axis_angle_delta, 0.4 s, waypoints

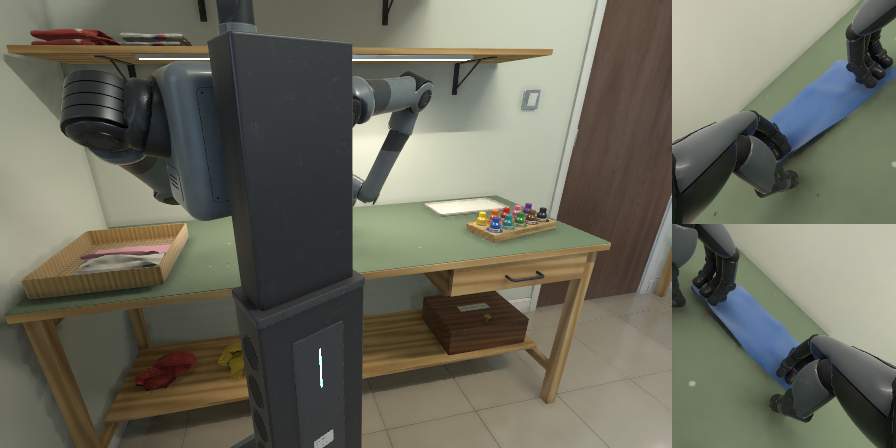R 388 -450 17, -1 -1 -100, 95 -30 -1, 25, tips 17 26 123, 25 67 124, 6 67 125, -14 68 121. L 476 -286 17, -2 -1 -100, -85 52 1, 26, tips 17 -25 124, 25 -68 124, 6 -68 124, -15 -68 121. Base. Camera -572 245 489, 76 -54 -36, -59 -81 -2

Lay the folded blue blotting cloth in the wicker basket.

right position: 0.8 -0.3 -0.2; rotation: 0.58 0.81 0.13 0.1; gripper: 2.6; thumb: 0.0 0.0 0.0; index: 0.0 0.1 0.0; middle: 0.0 0.1 0.1; ring: 0.0 0.0 0.0
left position: 0.6 -0.5 -0.2; rotation: 0.33 0.94 -0.05 0.2; thumb: 0.0 0.0 0.0; index: 0.0 0.0 0.0; middle: 0.0 -0.1 0.0; ring: 0.0 0.0 0.0
base: 0.0 0.0 0.0
